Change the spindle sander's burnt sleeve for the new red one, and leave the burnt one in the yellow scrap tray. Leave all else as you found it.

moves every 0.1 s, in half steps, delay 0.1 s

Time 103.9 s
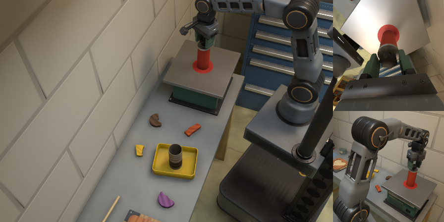C552 R537745535501600499428501570048e609677493

R500500502500396500500
R500500502500396500500
R500500500500394500500
R500500500500394500500
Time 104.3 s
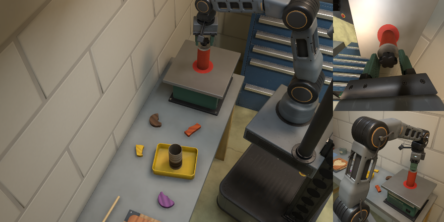C552 R537745535501600500400501497048e609677493

R500500500500394500500
R500500500500396500500
R500500500500394500500
R500500500500394500500
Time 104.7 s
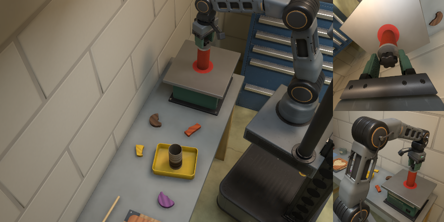C552 R537745535501600499433500426048e609677493

R500500500500396500500
R500500500500396500500
R500500500500394500500
R500500500500394500500
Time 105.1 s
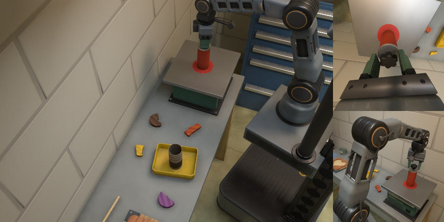C552 R537745535501600499507499400048e609677493

R500500500500394500500
R500500500500396500500
R502500500500396500500
R502500500500396500500
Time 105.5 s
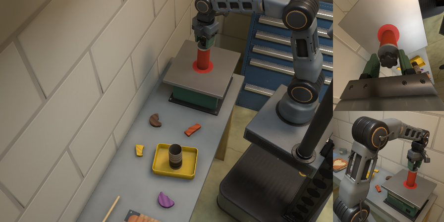C552 R537745535501600499577499436048e608677494

R500500500500394502500
R500500500500398502500
R500498500500432500500
R500498500500474500500
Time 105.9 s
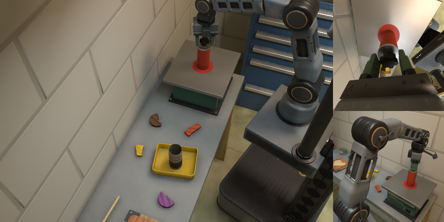C552 R538745535500600499599500511048e609677493

hold
R500500500500500500460
R500500500500500500460
R500500500500500500460
hold
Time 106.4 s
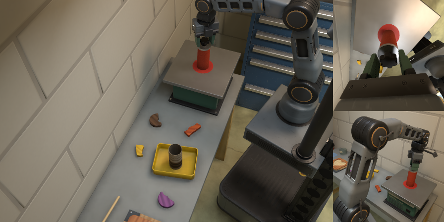C552 R537745535501600499597500523048e609677493

hold
R500500502500500500461
R500500500500504500500
R500500500500536500500
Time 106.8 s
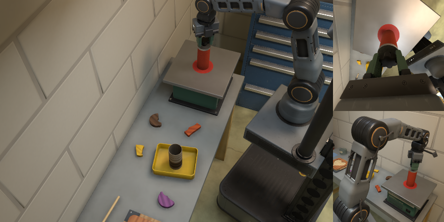C552 R538745535501600499597500523036e609677493

R500500500500578500500
R500500500500600500500
R500500500500604500500
R500500500500606500500
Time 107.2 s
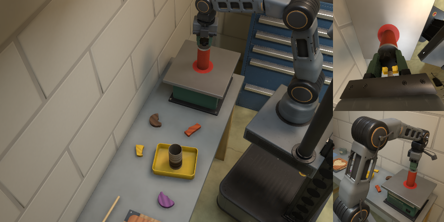C552 R538745535500600499596499473036e609677493

R500500500500606500500
R500500500500604500500
R500500500500606500500
R500500500500606500500
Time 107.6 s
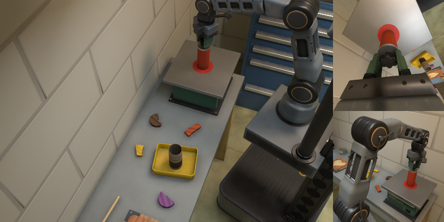C552 R537745535500600500548500412036e609677493

R500500500500606500500
R500500500500606500500
R500500500498606500500
R500500500498604500500
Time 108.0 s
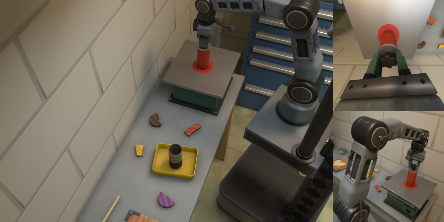C552 R537745535501600500470500405036e609677493

R500500500498604500500
R500500500498606500500
R500500500498608500500
R500500500498604500500
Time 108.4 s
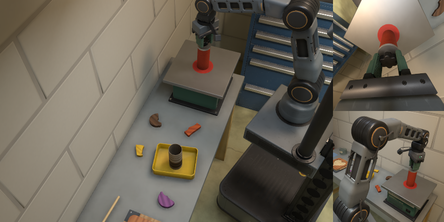C552 R538745535501600500410501456036e609677493

R500500500500604500500
R500500500500604502500
R500500500500606502500
R500500500500606502500
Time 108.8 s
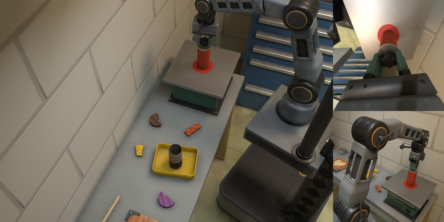C552 R538745535501600500406501533036e609677493

R500500500500606502500
R500500500500606502500
R498500500500606502500
R498500500500606502500
